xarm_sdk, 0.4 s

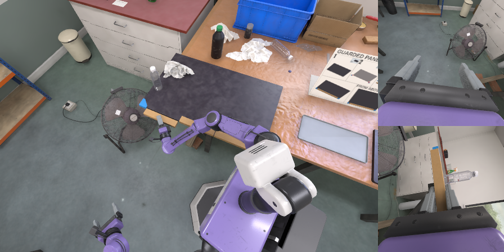R 679 -194 827, 82 -57 1, -1 -1 100, 25. L 518 377 905, 82 -14 -56, -16 -99 0, 94. Base. Camera 171 122 1823, 28 -34 -90, -82 -58 -4
right.set_servo_cartesian([678.6, -194.2, 827.0, 89.6, -0.6, 55.1])
right.set_gripper_position(225)
left.set_servo_cartesian([517.8, 377.3, 905.5, -179.8, -56.2, -9.6])
left.set_gripper_position(850)
base.move(0.0, 0.0, 0.0)

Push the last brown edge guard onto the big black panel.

right.set_servo_cartesian([680.1, -205.9, 826.9, 89.6, -0.6, 55.1])
right.set_gripper_position(0)
left.set_servo_cartesian([517.7, 377.4, 905.5, -179.8, -56.2, -9.6])
